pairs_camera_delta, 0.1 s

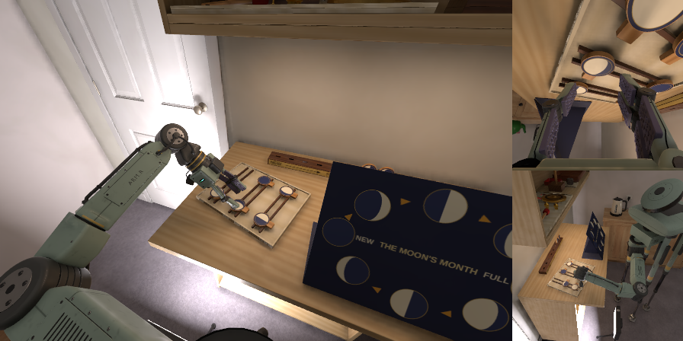R -63 78 610, 64 65 42, 13 -62 77, 58. Base. Camera 510, 0 -78 -63

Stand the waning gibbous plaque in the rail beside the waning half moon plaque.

position x=+0 y=+1 z=+0 rotation rx=-0.2 ry=+0.0 rz=-0.2 | base forward=+0 left=+0 turn_left=+0.0
